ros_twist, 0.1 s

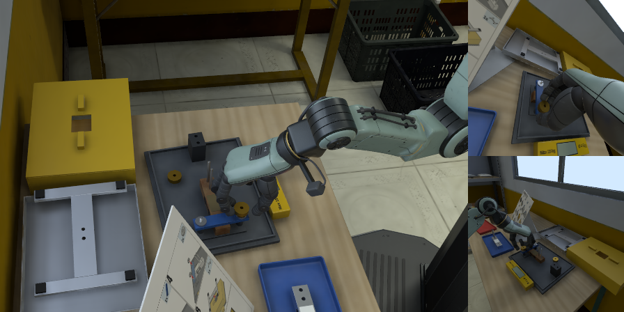R 491 256 77, -1 1 -100, 100 5 -1, 31, tips 20 31 148, 31 81 150, 8 82 150, -13 49 80. Base. Camera 444 925 951, 8 -67 -74, -98 -20 8

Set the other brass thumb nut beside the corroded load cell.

twist: {linear: {x: -0.003, y: 0.003, z: -0.001}, angular: {x: -0.03, y: 0.01, z: -1.46}}
gripper: {position: 0.030}
thumb: {thumb_x: -0.008, thumb_y: 0.012, thumb_z: 0.000}
index: {index_x: 0.000, index_y: 0.000, index_z: 0.000}
middle: {middle_x: 0.000, middle_y: -0.020, middle_z: 0.000}
ring: {ring_x: 0.000, ring_y: 0.000, ring_z: 0.000}
cmd_vel: {linear: {x: 0.000, y: 0.000}, angular: {z: 0.00}}
